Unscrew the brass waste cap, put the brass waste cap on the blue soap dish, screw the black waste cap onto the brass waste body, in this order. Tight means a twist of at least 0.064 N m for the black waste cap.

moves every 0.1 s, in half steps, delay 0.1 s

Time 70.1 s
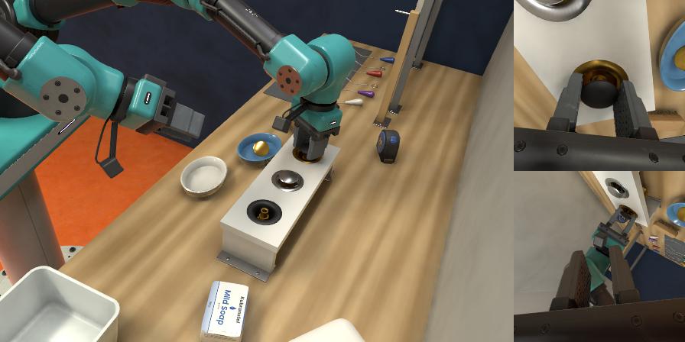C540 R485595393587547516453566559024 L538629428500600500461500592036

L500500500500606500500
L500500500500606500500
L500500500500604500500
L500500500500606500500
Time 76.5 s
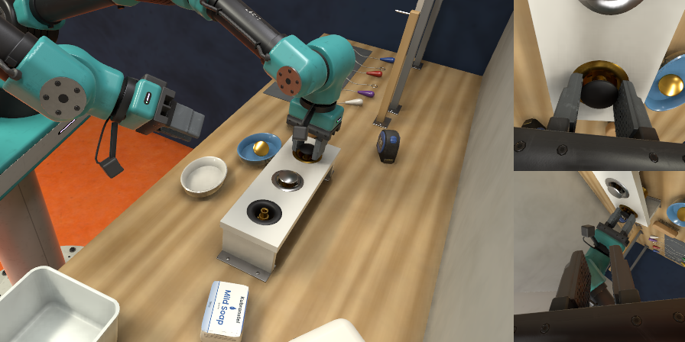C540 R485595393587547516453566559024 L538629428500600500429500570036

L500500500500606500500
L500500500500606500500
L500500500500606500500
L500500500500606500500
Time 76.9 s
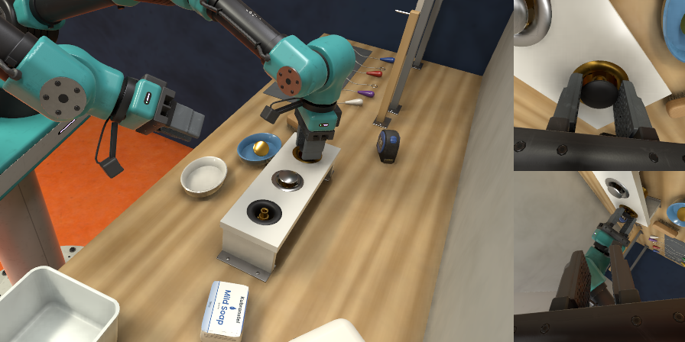C540 R485595393587547516453566559024 L538629428500600500500500600036

L500500500500606500500
L500500500500606500500
L500500500500604500500
L500500500500606500500
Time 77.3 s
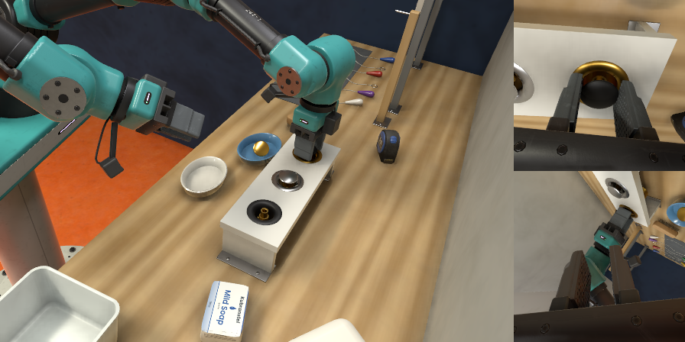C540 R485595393587547516453566559024 L538629428500600500571500570036

L500500500500606500500
L500500500500608500500
L500500500500604500500
L500500500500604500500
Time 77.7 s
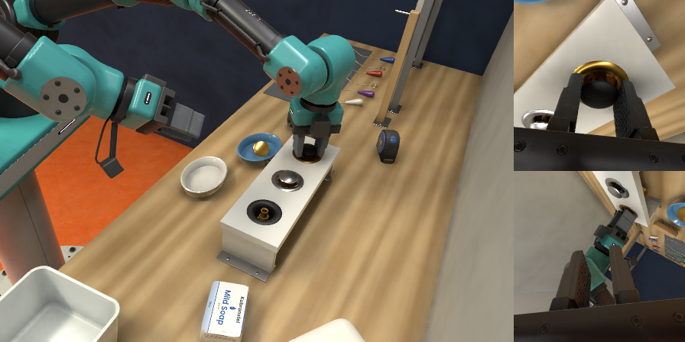C540 R485595393587547516453566559024 L538629428500600500600500498036

L500500500500604500500
L500500500500606500500
L500500500500606500500
L500500500500606500500
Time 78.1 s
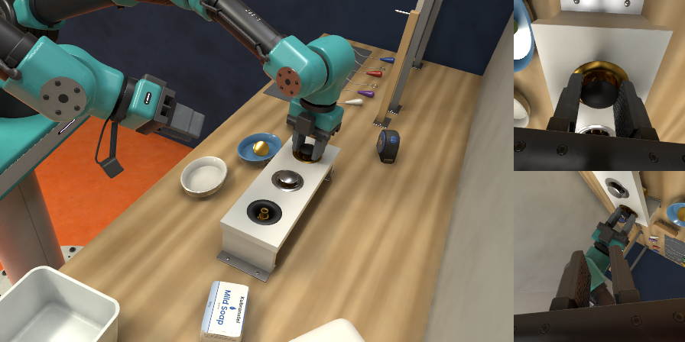C540 R485595393587547516453566559024 L538629428500600500569500427036

L500500500500606500500
L500500500500606500500
L500500500500604500500
L500500500500600500500
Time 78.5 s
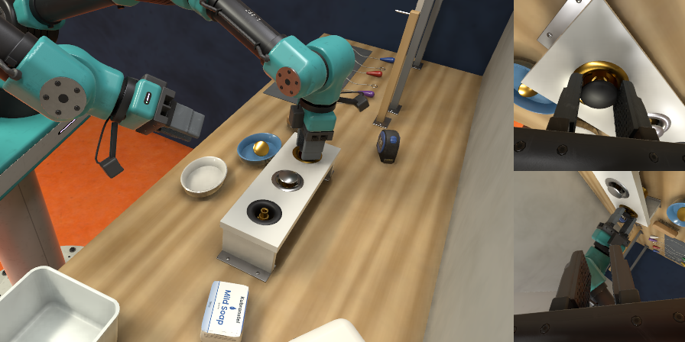C540 R485595393587547516453566559024 L538629428500600500496500400036

L500500500500590500500
L500500500500566500500
L500500500500532500500
hold
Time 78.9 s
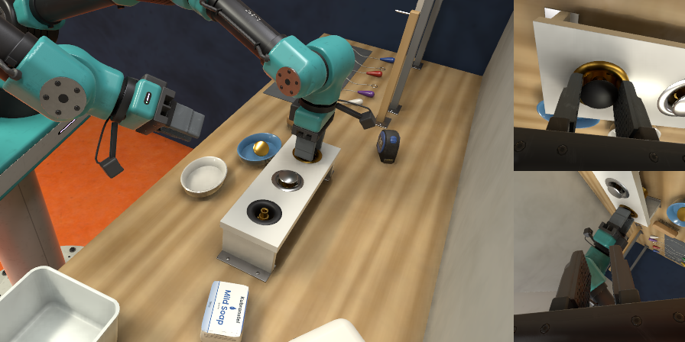C540 R485595393587547516453566559024 L538629428500600500450500413036

hold
L500500500500480500510
L500500500500454500500
L500500500500426500500
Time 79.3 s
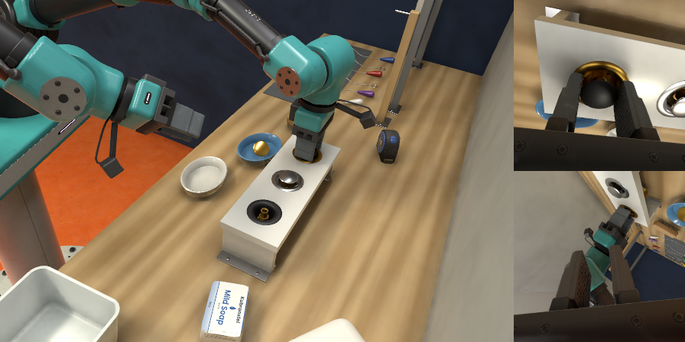C540 R485595393587547516453566559024 L538629428500600500465500406046

L500500500500406500500
L500500500500396500500
L500500500500396500500
L500500500500396500500
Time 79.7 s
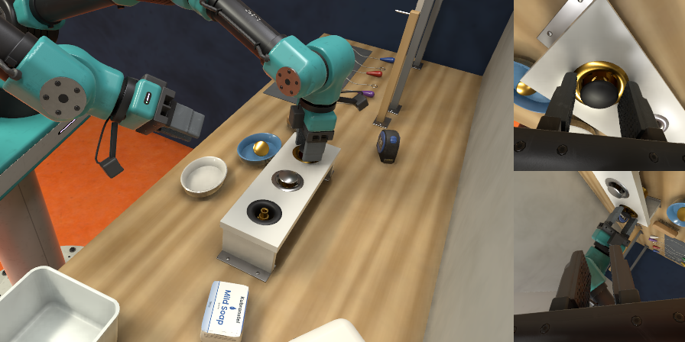C540 R485595393587547516453566559024 L538629428500600500537500407046

L500500500500394500500
L500500500500396500500
L500500500500396500500
L500500500500394500500
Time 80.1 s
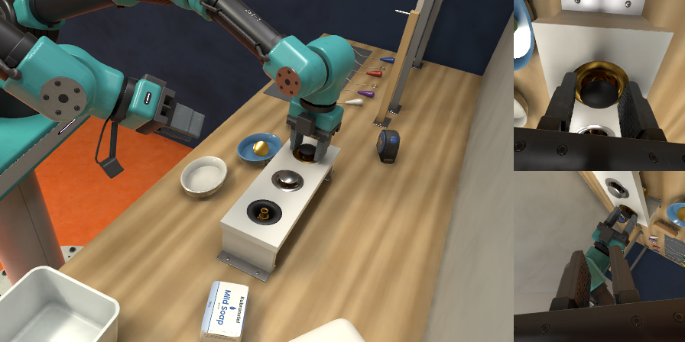C540 R485595393587547516453566559024 L538629428500600500592500461046

L500500500500394500500
L500500500500394500500
L500500500500394500500
L500500500500396500500
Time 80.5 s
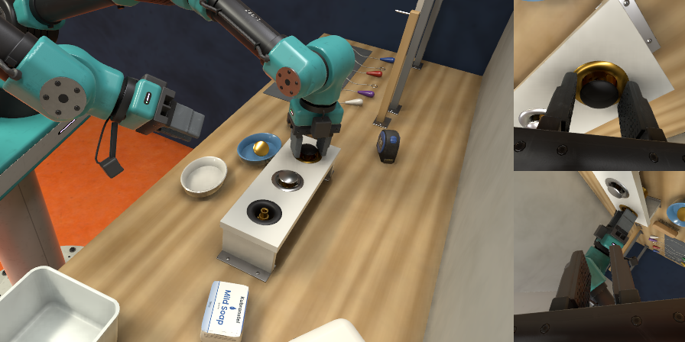C540 R485595393587547516453566559024 L538629428500600500592500539046

L500500500500396500500
L500500500500396500500
L500500500500394500500
L500500500500394500500
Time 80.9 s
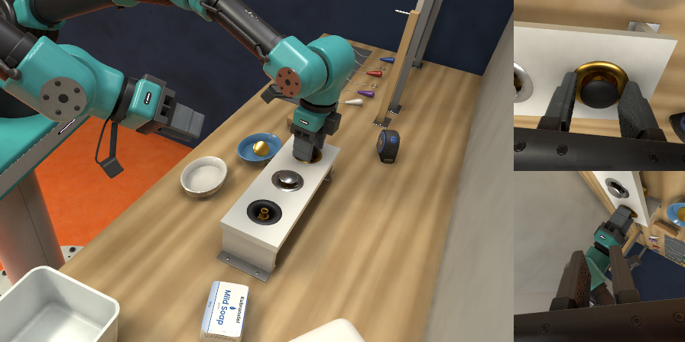C540 R485595393587547516453566559024 L538629428500600500537500593046

L500500500500394500500
L500500500500396500500
L500500500500394498500
L500500500500394498500
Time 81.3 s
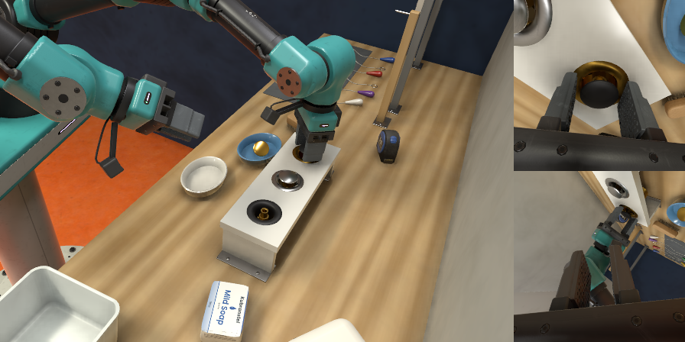C540 R485595393587547516453566559024 L538629428500600500460500592046

L500500500498394500500
L500500500498396500500
L500500500500396500500
L500500500500394500500
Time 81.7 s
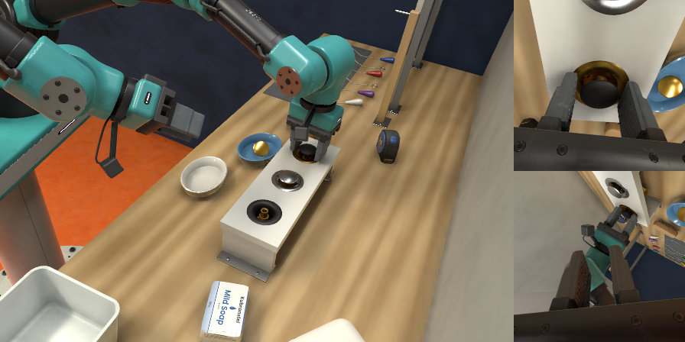C540 R485595393587547516453566559024 L538629428500600500407500536046

L500500500500392500500
L500500500500396500500
L500500500500404500500
L500500500500414500485
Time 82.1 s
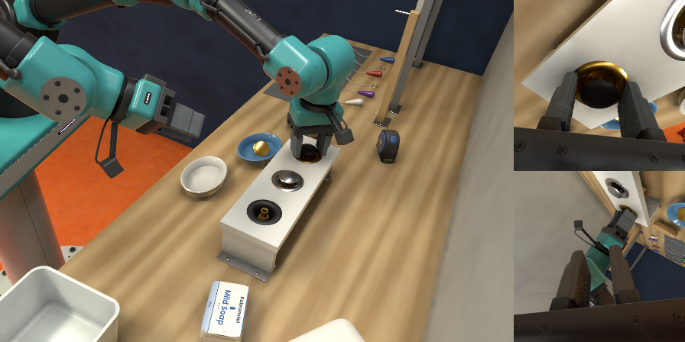C540 R485595393587547516453566559024 L538629428500600500408500461046

L500500500500458500500
L500500500500514500500
L500500500500558500500
L500500500500588500500
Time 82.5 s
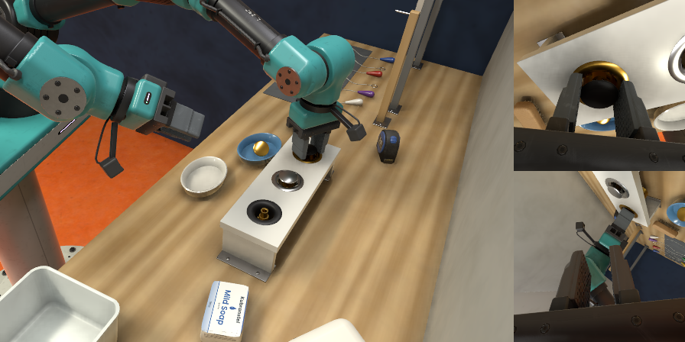C540 R485595393587547516453566559024 L538629428500600500408500461037

L500500500500602500493
L500500500500608500504
L500500500500606500500
L500500500500604500500
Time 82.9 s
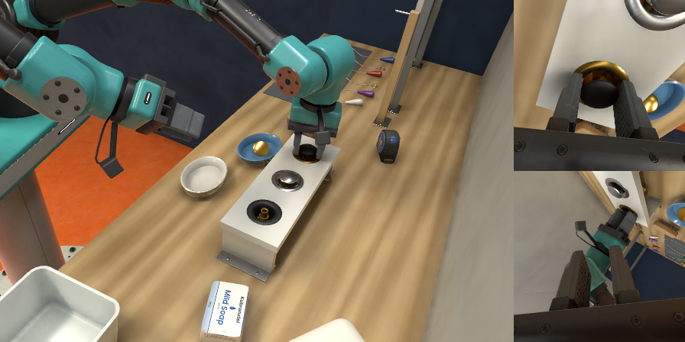C540 R485595393587547516453566559024 L538629428500600500407500537037

L500500500500606500500
L500500500500606500500
L500500500500604500500
L500500500500606500500
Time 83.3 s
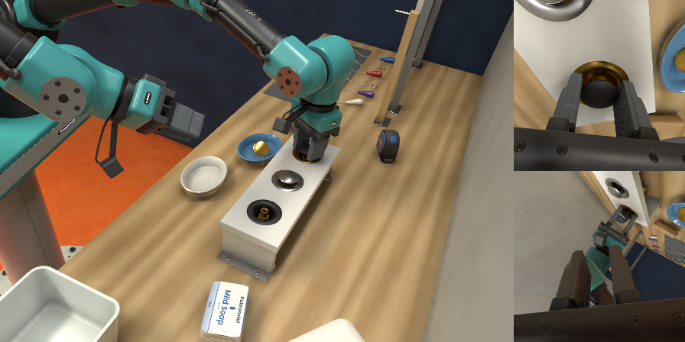C540 R485595393587547516453566559024 L538629428500600500461500592037

L500500500500606500500
L500500500500606500500
L500500500500604500500
L500500500500606500500
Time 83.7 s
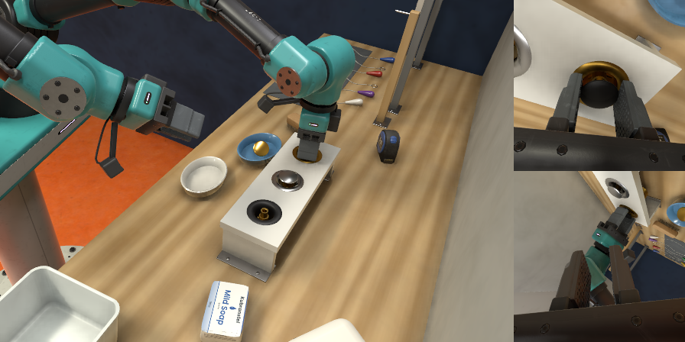C540 R485595393587547516453566559024 L538629428500600500539500592037

L500500500500606500500
L500500500500604500500
L500500500500604500500
L500500500500604500500
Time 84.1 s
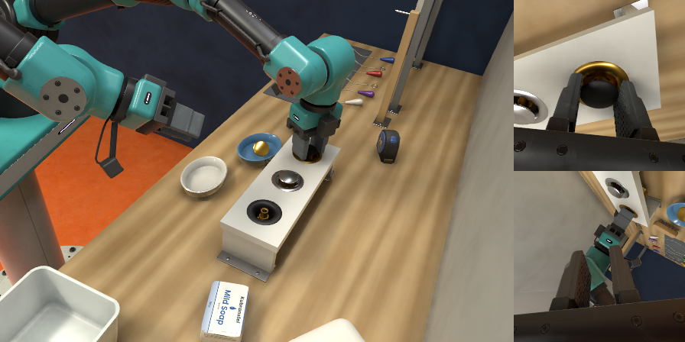C540 R485595393587547516453566559024 L538629428500600500593500537037

L500500500500606500500
L500500500500604500500
L500500500500604500500
L500500500500606500500
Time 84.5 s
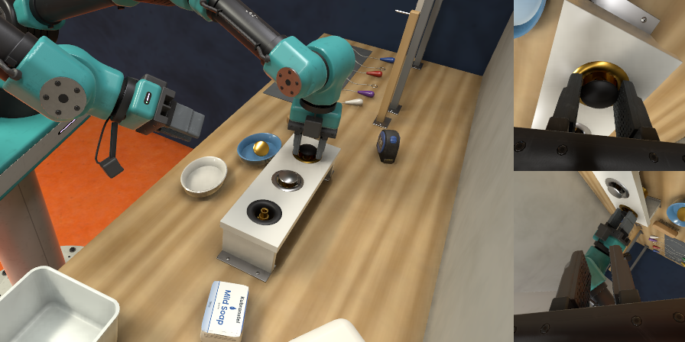C540 R485595393587547516453566559024 L538629428500600500592500460037

L500500500500608500500
L500500500500604500500
L500500500500606500500
L500500500500606500500
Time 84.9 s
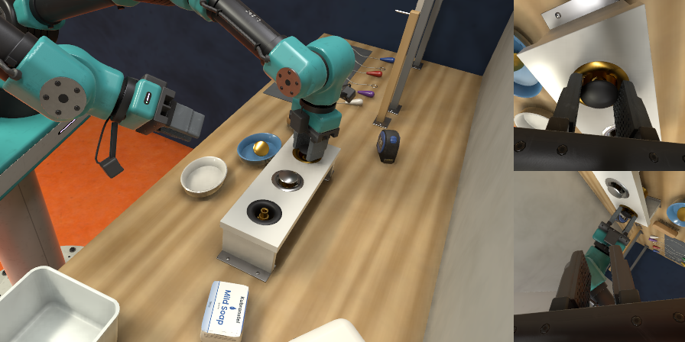C540 R485595393587547516453566559024 L538629428500600500535500406037

L500500500500604500500
L500500500500600500500
L500500500500590500500
L500500500500566500500
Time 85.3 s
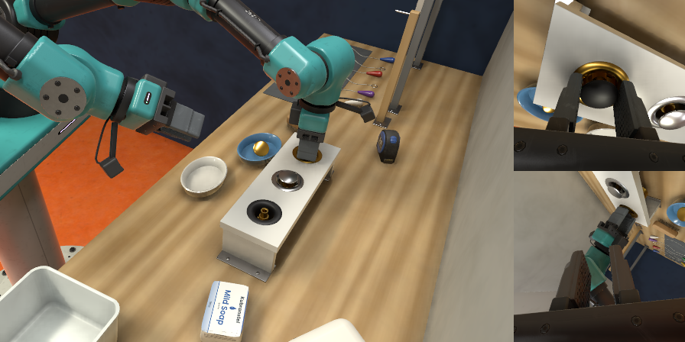C540 R485595393587547516453566559024 L538629428500600500463500407037

L500500500500532500500
hold
hold
L500500500500480500510
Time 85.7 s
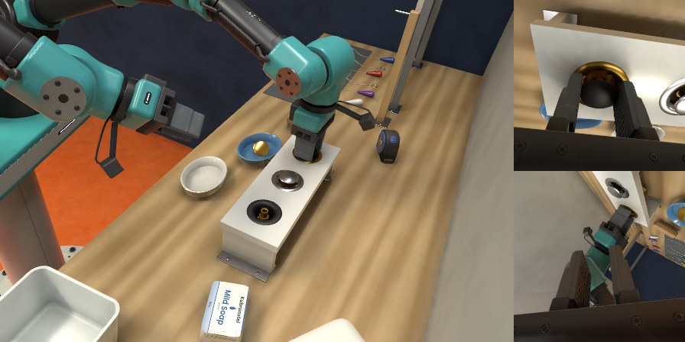C540 R485595393587547516453566559024 L538629428500600500450500413037

L500500500500454500500
L500500500500426500500
L500500500500406500500
L500500500500396500500
